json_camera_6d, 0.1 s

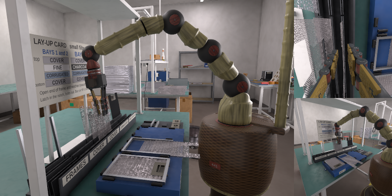R -224 65 950, 15 98 14, 97 -12 -23, 22. Base. Camera 1152, -2 -98 -17
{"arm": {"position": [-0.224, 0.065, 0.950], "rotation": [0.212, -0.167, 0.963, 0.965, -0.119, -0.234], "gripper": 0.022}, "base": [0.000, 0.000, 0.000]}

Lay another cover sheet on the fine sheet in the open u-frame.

{"arm": {"position": [-0.223, 0.074, 0.951], "rotation": [0.212, -0.167, 0.963, 0.965, -0.118, -0.233], "gripper": 0.000}, "base": [0.000, 0.000, 0.000]}
